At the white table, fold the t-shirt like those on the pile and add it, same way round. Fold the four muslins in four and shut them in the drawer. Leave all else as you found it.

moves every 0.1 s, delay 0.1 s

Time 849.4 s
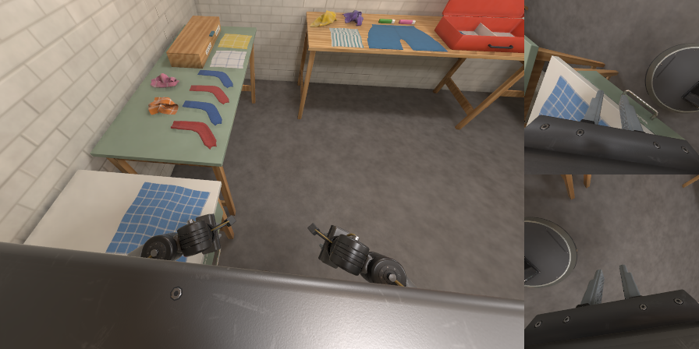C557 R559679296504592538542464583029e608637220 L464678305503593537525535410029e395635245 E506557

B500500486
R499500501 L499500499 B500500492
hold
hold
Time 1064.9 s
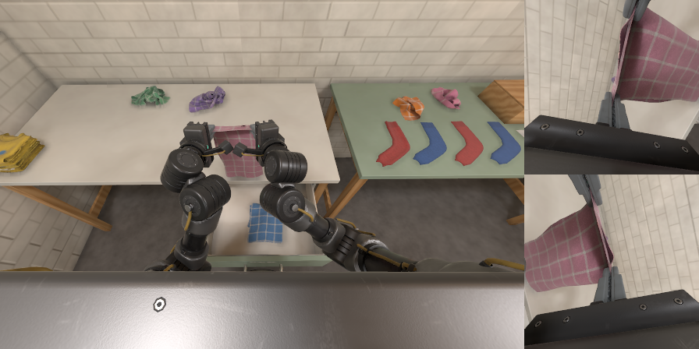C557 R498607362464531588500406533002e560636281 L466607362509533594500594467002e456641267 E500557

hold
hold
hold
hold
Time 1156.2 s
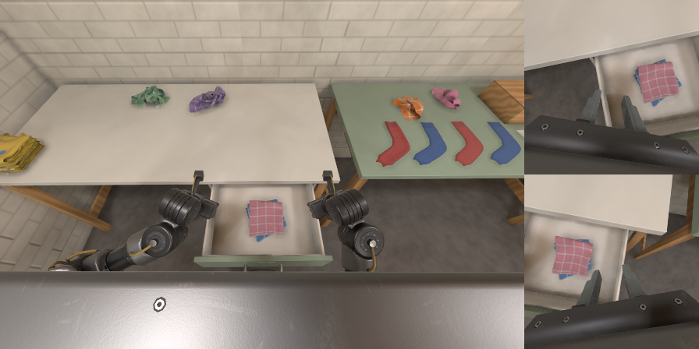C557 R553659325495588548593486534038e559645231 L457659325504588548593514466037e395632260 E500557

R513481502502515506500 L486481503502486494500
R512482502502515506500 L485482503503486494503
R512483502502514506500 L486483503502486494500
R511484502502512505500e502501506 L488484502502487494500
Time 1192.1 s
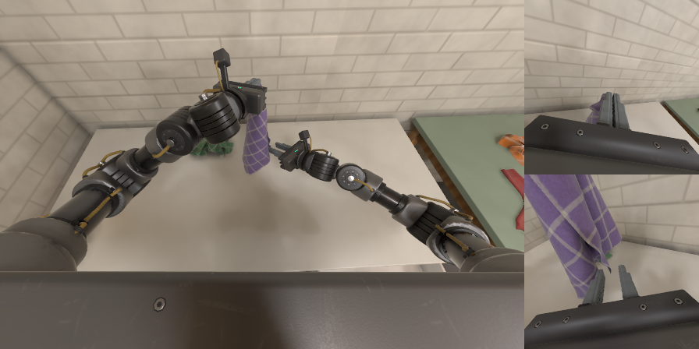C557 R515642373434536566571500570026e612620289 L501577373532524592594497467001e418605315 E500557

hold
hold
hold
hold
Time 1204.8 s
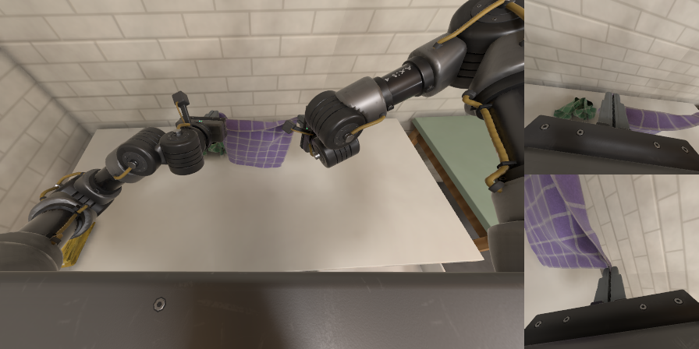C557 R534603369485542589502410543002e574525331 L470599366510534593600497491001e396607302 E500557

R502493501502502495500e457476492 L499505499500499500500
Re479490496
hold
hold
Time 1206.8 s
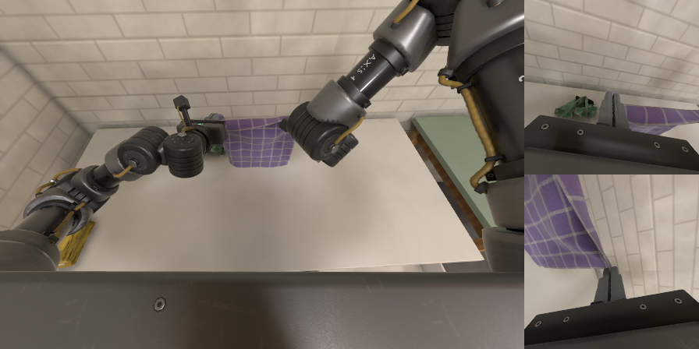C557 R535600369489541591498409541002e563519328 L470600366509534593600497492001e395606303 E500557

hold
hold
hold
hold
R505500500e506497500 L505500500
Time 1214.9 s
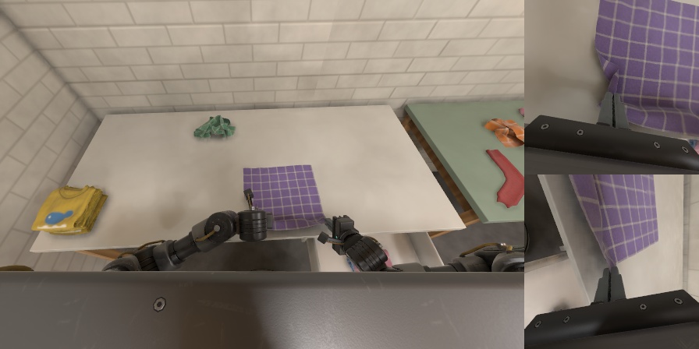C557 R564677313487573567495432573002e636614264 L499677316501591542600499499001e428641268 E500557

R499511489 L500513491
R499508492 L500509494499500500500
R500504496499500500500 L500505497499500500500
L500502498
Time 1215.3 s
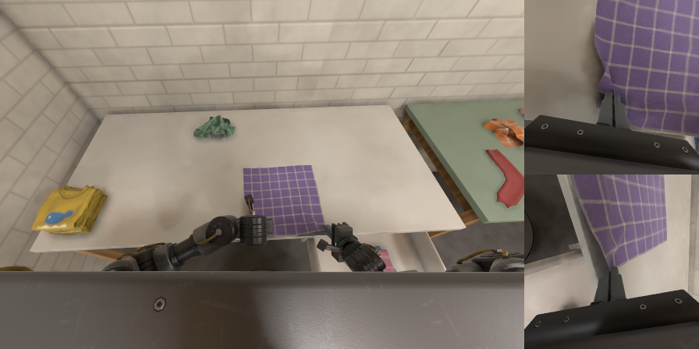C557 R564681308487574566495433574002e635616262 L499682313501592539600499499001e428642266 E500557

R500500499
hold
hold
hold
R500500499 L500500500500499500500
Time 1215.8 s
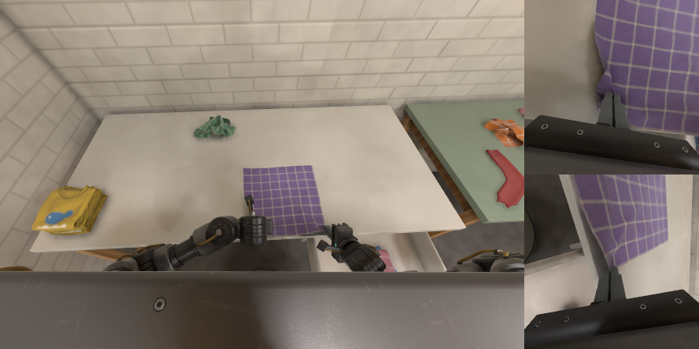C557 R564681308487574566495433574002e635616262 L499682313501592539600499499001e428642266 E500557

R500499498500499499510 L500500500500499500519
R500498498499499499500
R500498498497500500500 L500499500500500500525
R500499497495500500500 L500498500
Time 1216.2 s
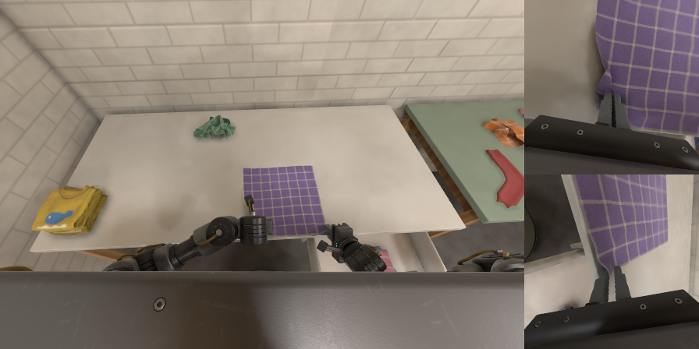C557 R564681307487575564494435575012e636616262 L499682313501592539600499500017e428642266 E500557

R500499497495500500500 L500497500
R501499496495500500500 L500495500
R502500494496500500500 L500493500
R502499492495500500500 L500489500
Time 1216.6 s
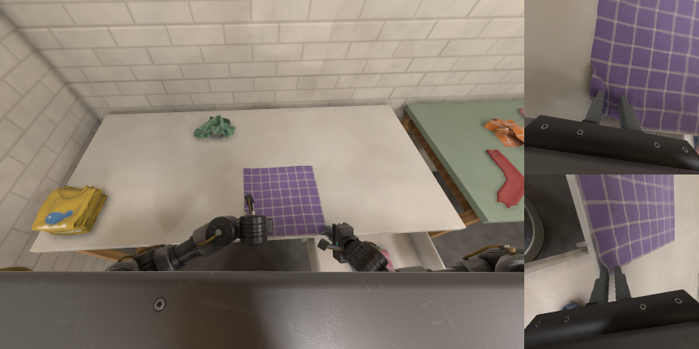C557 R565681306487580559494440580012e638613263 L499680313501592539600499500026e429642264 E500557

R501499490493500500500 L500487500
R502499489492500499500 L499485501500499500500
R502500489492500499500 L497484502501498500503
R501500490493500500500 L496485503501497501500
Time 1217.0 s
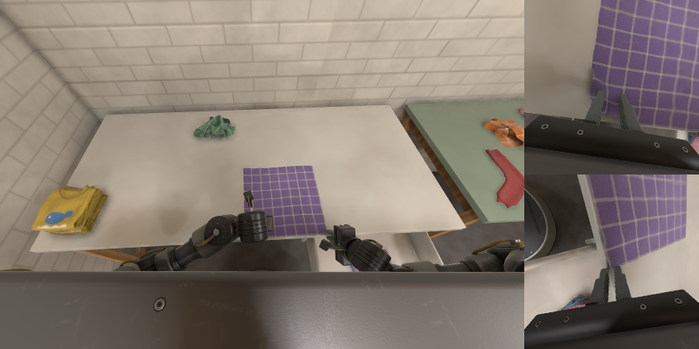C557 R565680301487585551494448585012e641608266 L499674313500592539600499501026e431643262 E500557

R501498491493501500503 L494486504501497501504
R500494492494503501500e505482519 L492487507501496500500
R497490495495505502503e502485519 L488488511501495500500
R492485497496509503500e500491516 L485489515501494500500
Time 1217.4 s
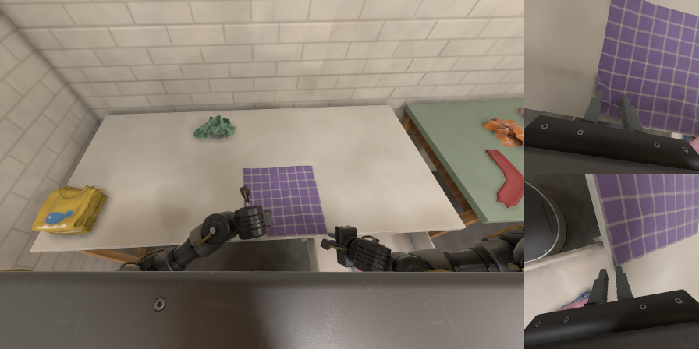C557 R565678299488589544498455590017e643602273 L496668316498591540600500506030e432643262 E500557

R488480499497512504503e495497516 L484489516501494500504
R485478500498513505500e488500523 L483490518500494500500
R482478500497514506504e484504523 L482490520500493501500
R481479500497515506500e482510517 L481491520501492501500
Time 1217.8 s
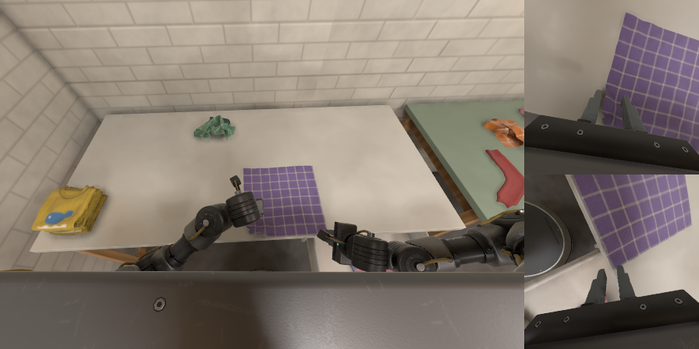C557 R561671299490590543515459590024e640601279 L490664323495591540599499514034e432643263 E500557

R479482500497515506503 L481491520501492500503
R477485501498516505500 L480493520501493500500
R475488501498515505503 L480494519501493500500
R474492502497513506500 L480497519501493501500
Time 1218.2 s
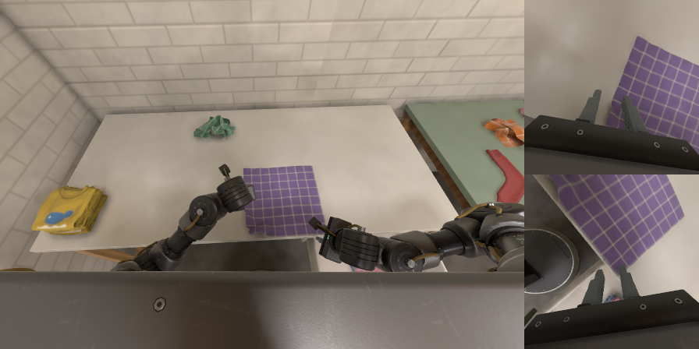C557 R550663299492591541540465585030e630608286 L480661332490591540597500526037e431642266 E500557

R473495502497512506500 L480499519500494501500
R471497502497511506500e469518511 L480499519500495500500
R468498502497510506504e467517511 L481499519501495500503
R465498502497509506500e465517510 L481499519501495500500
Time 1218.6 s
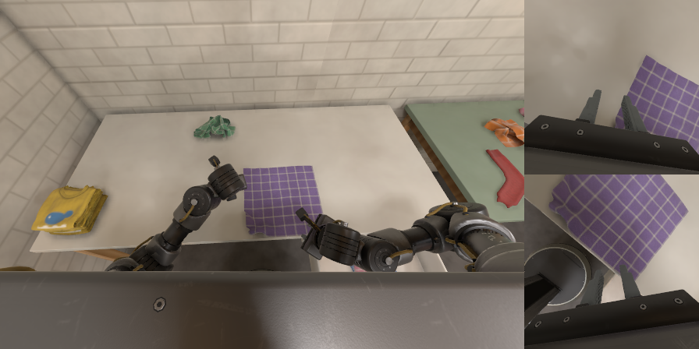C557 R540661300490592539555472579034e621614289 L473660339486591540594500533037e430641268 E500557

R463498502497510506503 L480499519501495500504
R460498503497510506500 L480500518500495500500
R459498503497510506500 L480499518500495500500
R456498503497509506500e456515505 L480499518501495500500
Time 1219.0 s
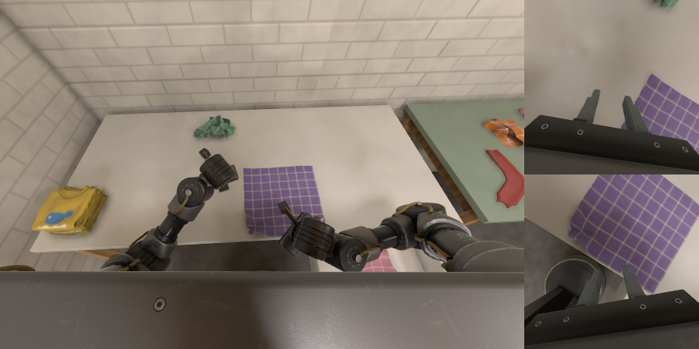C557 R522661301487593536569482570037e601624292 L464660347483591539591500541041e428640271 E500557

R454498503497509506504e454512505 L479499518501495501500
R452499503497510507500e453512502 L479500518500495501500
R451499503497510507500 L480500518500495500503
R452499503498509506500 L482500516501496500500
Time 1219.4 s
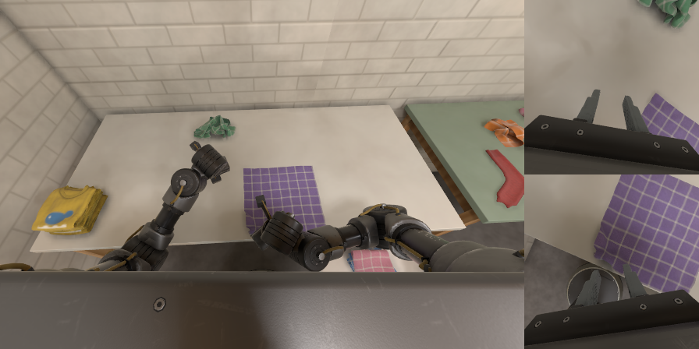C557 R502660302484593533579492560041e581629293 L455660355480590538588500547041e426638275 E500557

R454499503498508505503 L483499515501496500500
R462500502498506504500 L485499512500496500500
R472499502498505504500 L489500509
R485500501
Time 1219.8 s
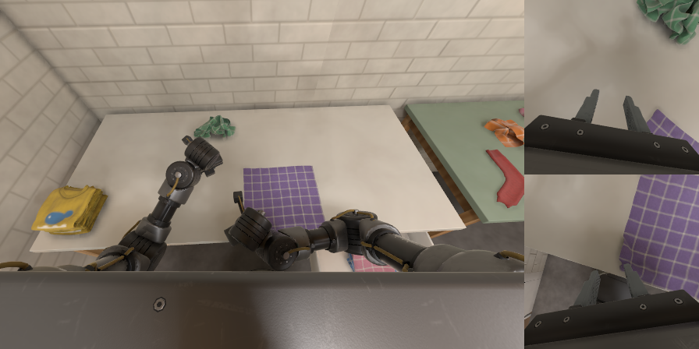C557 R487660303482593532585498553044e568631291 L450660360478590537586500551044e425637277 E500557

hold
L501499500
hold
hold
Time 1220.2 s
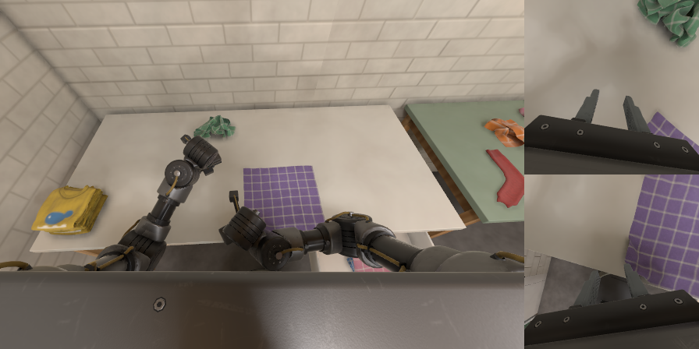C557 R484660303481593532586500552044e564632289 L449660361478590537586500551044e425637277 E500557

B500500496
B500500486
B501500471
L502500500 B501500456
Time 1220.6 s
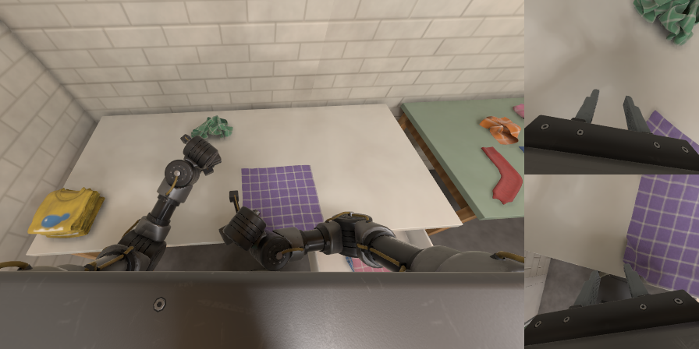C557 R485660303481593532586500552044e565632289 L449660361478590537586500551044e425637278 E500557

R502500501 B502500444
L502500501 B502500435
B502500430
B502500427
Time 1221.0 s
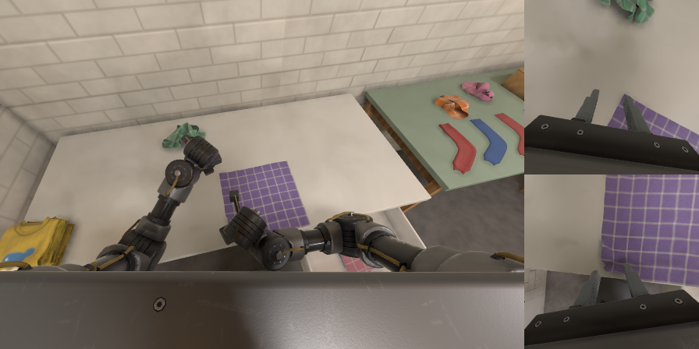C557 R485660303481593532586500552044e563632290 L449660361478590537586500551044e423637275 E500557

R500499499 B502500429
B502500434
B502500444
B501500455
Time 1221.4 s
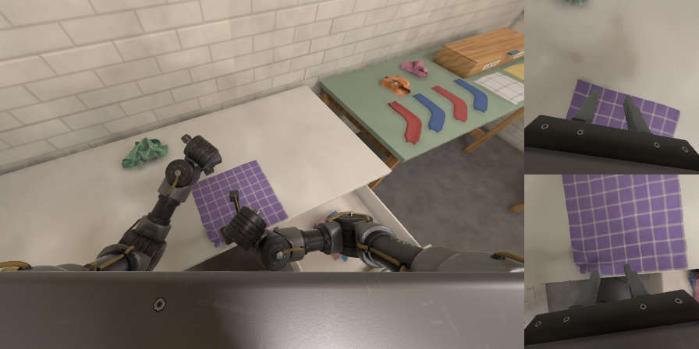C557 R485660303481593532586500552044e563632290 L449660361478590537586500551044e424637276 E500557

B501500468
L499499499 B501500484
R498500499 L498500499
R498500500
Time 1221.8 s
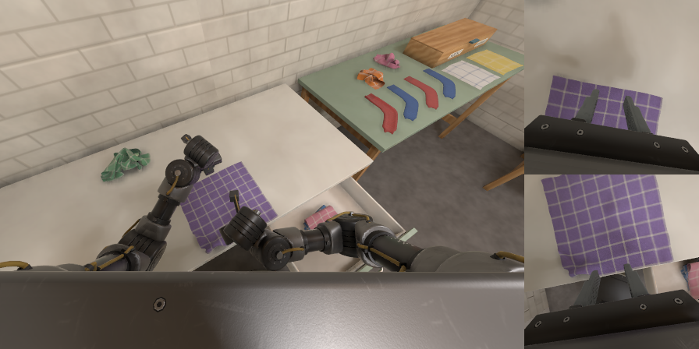C557 R485660303481593532586500552044e564632289 L449660361478590537586500551044e425637278 E500557

R499500500
hold
hold
hold
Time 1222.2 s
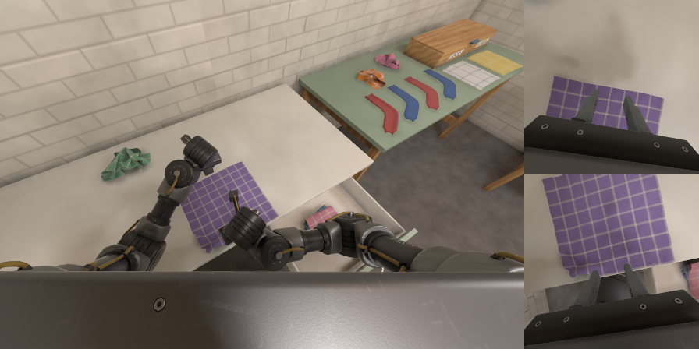C557 R484660303481593532586500552044e565632289 L449660361478590537586500551044e425637277 E500557

hold
hold
R500503500 L500503501
R501507500499500500500 L500507502499500500500
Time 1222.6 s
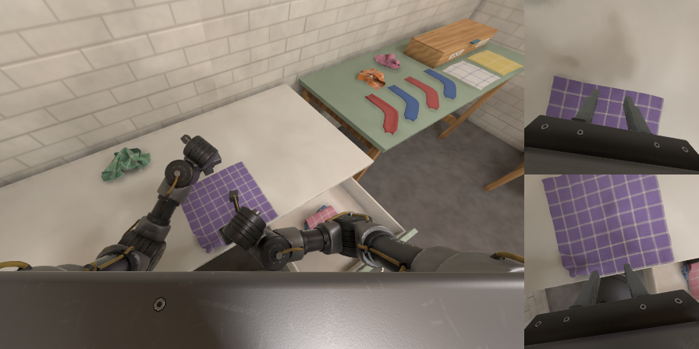C557 R484660303481593532586500552044e565632289 L449660361478590537586500551044e425637277 E500557

R502512501499500499500 L500512503499500499500
R502515501499501499500 L500515504499500499500
R501517501498501499500 L500518504498500499500
R501518501 L500518504
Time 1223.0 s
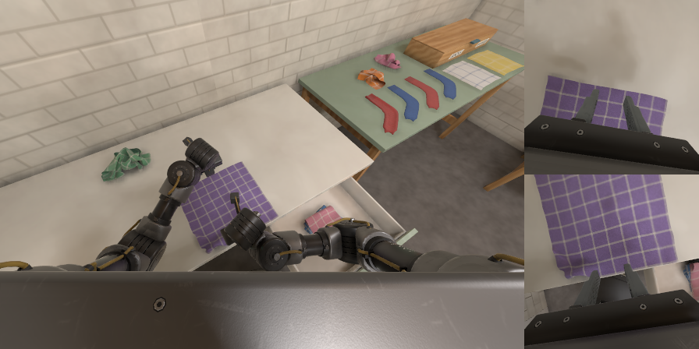C557 R485665304482593531586500551044e565634285 L449666362479591536586500551044e425637277 E500557

R500519501498500499500 L500518503499501499500
R501519501 L500518503499501499497
R500519500498500499500 L500519502498500499500
R501519500 L500518502498500499500
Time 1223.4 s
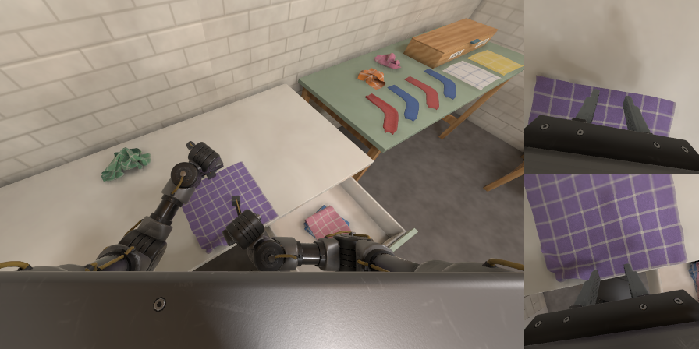C557 R485674304484595527586500551044e564639275 L449674364480592533586500551041e425637278 E500557

R500518501499500499500 L500517502
R500516501 L500515501
R500513501 L499512500
R500510500 L500509500
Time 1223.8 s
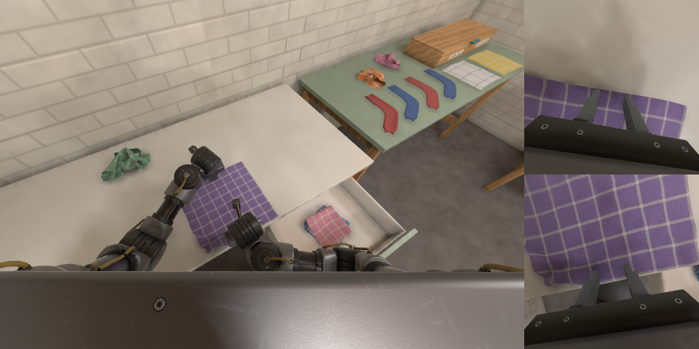C557 R485681304484595526586500551044e562642268 L449681364481593532586500551041e425637277 E500557

L500505500
hold
R500500500500500500497
hold
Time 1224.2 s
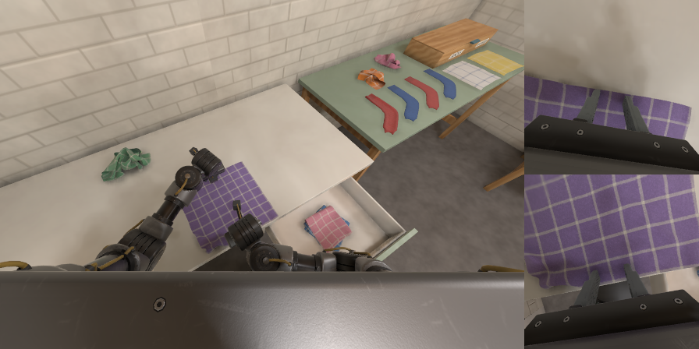C557 R485682304484595526586500551044e562642266 L449682364481593532586500551041e425637277 E500557

hold
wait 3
L500501500
R500501501 L500502500
R499503501 L499502501
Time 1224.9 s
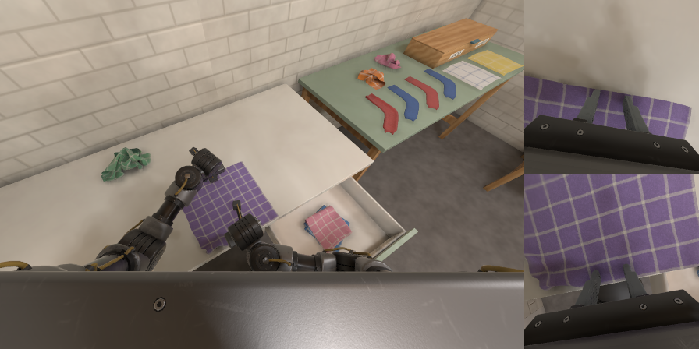C557 R485682304484595526586500551041e562642266 L449682364481593532586500551041e425637277 E500557

R499504501 L499503501
L499504501
hold
R500503500500500500496 L499504501499500500495
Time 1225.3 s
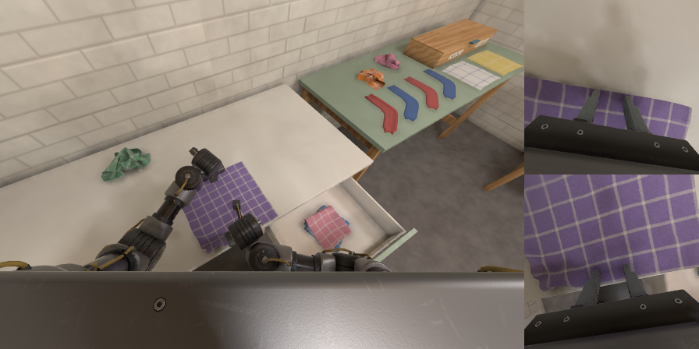C557 R485683305484595527586500551041e561642266 L448682365481593533586500551041e424637278 E500557

hold
R500504501 L499504501500500500495
hold
R500503500500500500495 L499504500500500500495
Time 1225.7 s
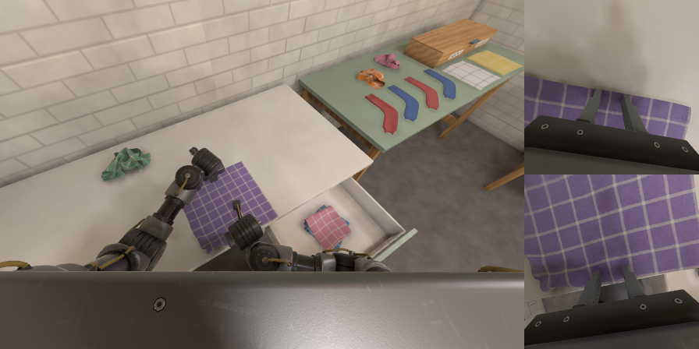C557 R485683305484595527586500551037e562642266 L448682365481593533586500551036e425637278 E500557

hold
hold
hold
R500504500499500499496 L499504500499500500496
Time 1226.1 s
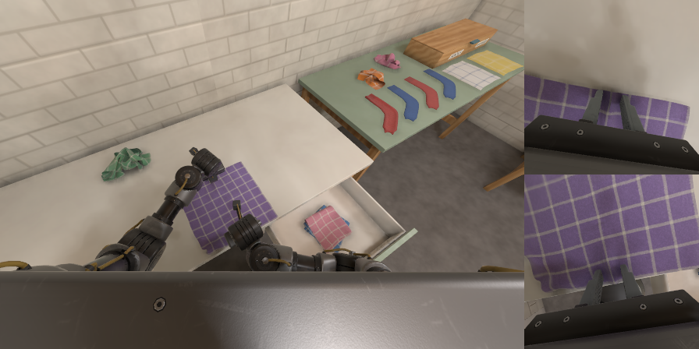C557 R485682305484595527586500551032e562642266 L448682365481593533586500551032e424637278 E500557

hold
hold
R501503501500500500500
R501503500500500500495 L499505501500500500496
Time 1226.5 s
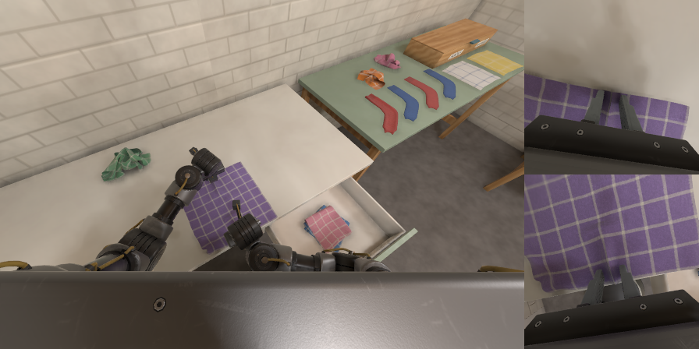C557 R485683305484595527586500551028e561642266 L448682365481593532586500551028e425637278 E500557

hold
R500504500 L499504500
hold
R500504500500500499496 L499504500499500500495
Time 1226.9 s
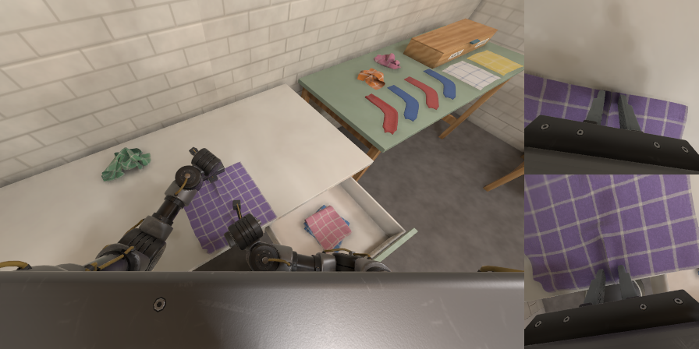C557 R485682305484595527586500551023e562642266 L448682365481593533586500551024e424637278 E500557

hold
hold
R501503500499500500500
R501503500499500500496 L499505500500500500496
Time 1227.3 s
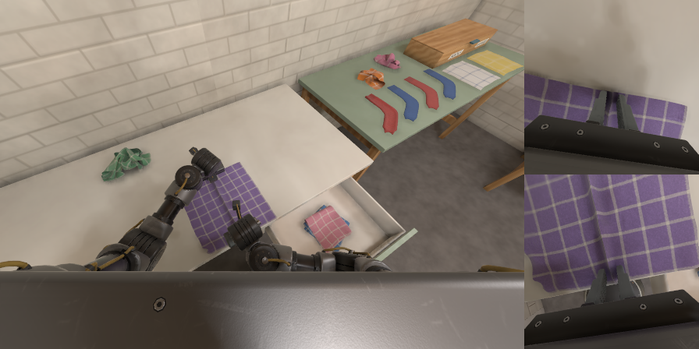C557 R485682305484595527586500551019e562642267 L448682365481593532586500551019e425637278 E500557

hold
R500504500 L500504500
hold
R500504500500500499495 L499505500499500500495
hold
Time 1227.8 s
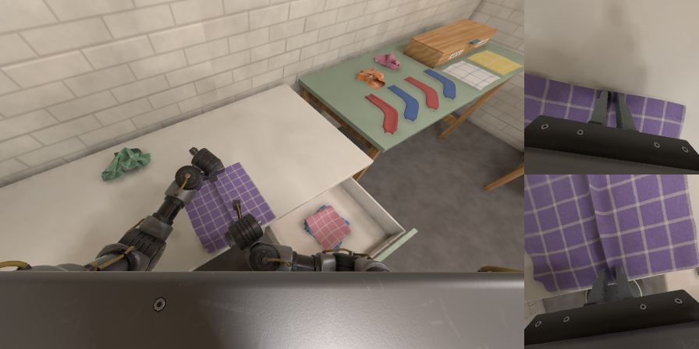C557 R485682305484595527586500551011e562642267 L448682365481593533586500551011e425637278 E500557

hold
R501503500499500500500 L499504500
R501504500499500500497 L499504500499500500497
hold
